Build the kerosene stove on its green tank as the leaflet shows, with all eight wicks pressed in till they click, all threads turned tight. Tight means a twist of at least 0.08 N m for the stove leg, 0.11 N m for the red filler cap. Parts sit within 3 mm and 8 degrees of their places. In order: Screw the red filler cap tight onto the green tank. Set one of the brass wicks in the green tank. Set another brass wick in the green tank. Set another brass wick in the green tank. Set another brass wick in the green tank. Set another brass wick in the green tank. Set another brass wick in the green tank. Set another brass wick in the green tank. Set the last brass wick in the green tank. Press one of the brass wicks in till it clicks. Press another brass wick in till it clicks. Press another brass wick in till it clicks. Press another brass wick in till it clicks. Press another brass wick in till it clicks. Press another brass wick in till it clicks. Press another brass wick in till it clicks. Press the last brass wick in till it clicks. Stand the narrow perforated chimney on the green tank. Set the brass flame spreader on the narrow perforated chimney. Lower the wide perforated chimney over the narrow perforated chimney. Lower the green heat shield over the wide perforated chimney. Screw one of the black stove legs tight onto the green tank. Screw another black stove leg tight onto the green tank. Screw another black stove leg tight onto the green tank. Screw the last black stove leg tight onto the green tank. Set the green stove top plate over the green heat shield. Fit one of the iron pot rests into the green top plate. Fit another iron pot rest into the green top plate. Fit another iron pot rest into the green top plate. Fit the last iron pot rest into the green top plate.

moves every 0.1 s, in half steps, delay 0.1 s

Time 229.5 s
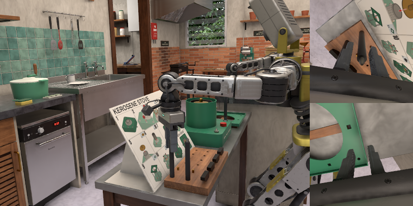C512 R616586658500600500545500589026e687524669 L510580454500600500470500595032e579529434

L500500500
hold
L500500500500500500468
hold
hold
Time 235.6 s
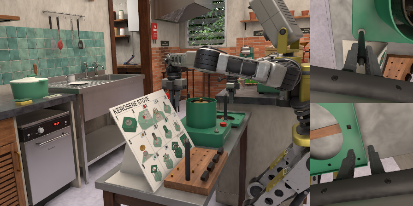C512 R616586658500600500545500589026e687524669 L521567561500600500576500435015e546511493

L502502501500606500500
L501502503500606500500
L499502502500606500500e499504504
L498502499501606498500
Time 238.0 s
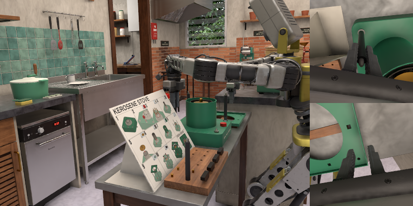C512 R616586658500600500545500589026e687525669 L521568560500600500576500565015e545519493

L498504499500522500500
hold
hold
L500500500
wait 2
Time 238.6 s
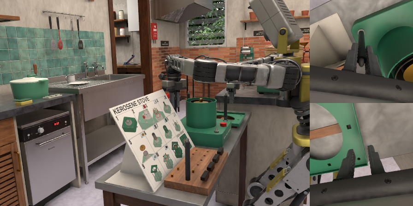C512 R616586658500600500545500589026e687525669 L521568560500600500587500550015e545520493

L500500500500500500500
L500500500500498500510
L498502499500462500509
L498502499500418500500
L500502500500396500500e501498498
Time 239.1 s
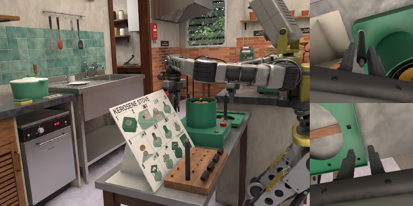C512 R616586658500600500545500589026e687525669 L521569560500600500575500567024e545520493

L500500500500392500500
L500500500500390500500e501494498
L500500500500390500500
L500500500500392500500
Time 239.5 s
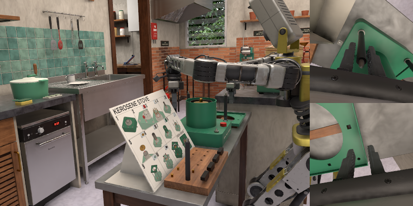C512 R616586658500600500545500589026e687524669 L521569560500600500502500600024e545520492

L500500500500392500500e501490503
L500500500500390500500
L502498501500390500500
L502500501500392500500
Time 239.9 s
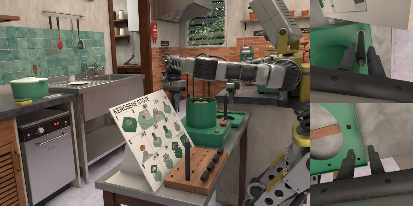C512 R616586658500600500545500589026e687525669 L521569560500600500427500569024e545518492

L500500500500392500500e501490503
L500500500500390500500
L500498500500390500500
L500500500501392498500
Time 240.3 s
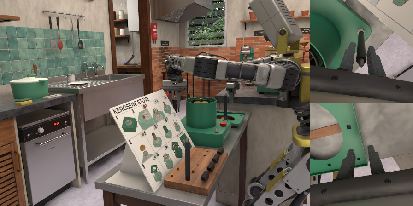C512 R616586658500600500545500589026e687525669 L521568560499600500400499503024e545517492

L500500500501392498500e500494500
L500500500500390500500
L500500500500390500500
L500502500500392500500e502490501
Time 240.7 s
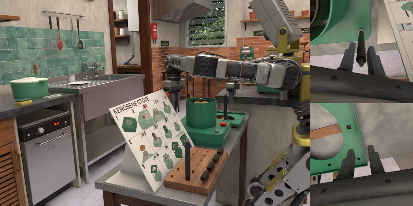C512 R616586658500600500545500589026e687524669 L521568560500600500438500421024e545516493

L500500500500392500500
L500498500500392500500
L500500500500390500500e502492501
L500500500500390500500
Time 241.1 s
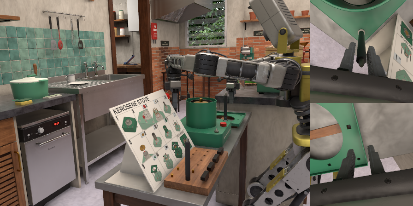C512 R616586658500600500545500589026e687524669 L521568560500600500506500400024e545515493

L500498500500392500500
L500500500500392500500e502490501
L500500500500390500500
L502500501500390500500
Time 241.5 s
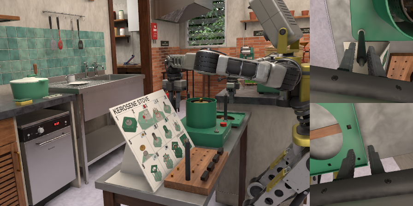C512 R616586658500600500545500589026e687524669 L521568560500600500584500446024e546513493

L500500500500398500476e503492499
L500500500500466500500
L500500500500552500500
L500500500500600500500e499508497
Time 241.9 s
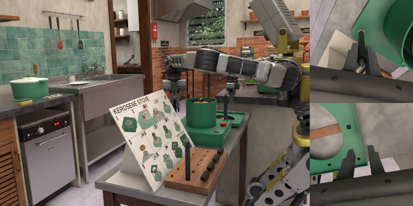C512 R616586658500600500545500589026e687525669 L521568560500600500600500492015e546512493

L500500500500610500500
L500500500500610500500
L500500500500610500500e499502502
L500500500500610500500
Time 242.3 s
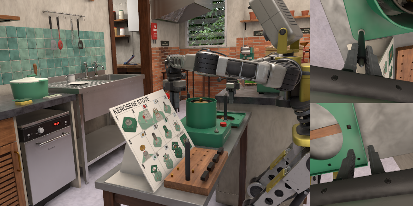C512 R616586658500600500545500589026e687525669 L521568560500600500564500424015e546514493

L500500500500610500500
L500500500500608500500
L500500500500608500500e499506497
L500500500500610500500
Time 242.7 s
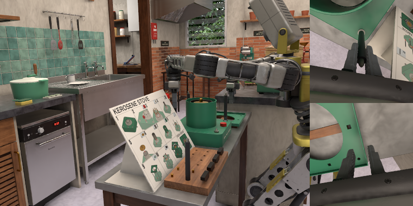C512 R616586658500600500545500589026e687525669 L521569560500600500487500401015e545515493

L500500500500610500500
L500500500500610500500e500502500
L500500500500610500500
L500500500500610500500
